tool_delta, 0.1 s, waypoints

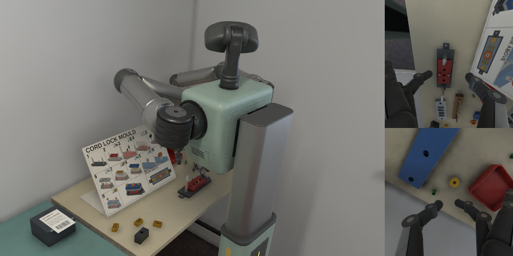R -50 931 1821, -7 100 -7, 12 -6 -99, 23, tips 0 -21 144, 23 103 129, 0 19 147, -23 103 129. L 42 871 1405, 0 100 1, -81 0 59, 66, tips 0 43 145, 23 -102 129, 0 -41 147, -23 -98 133. Base. Camera 1018, 3 44 90, 100 -8 0

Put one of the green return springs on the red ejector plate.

R495461525500496504501t500500500i500500499m500500500r500500499 L505501495500502500501t500501500i500500500m500500500r500496496 B500500500
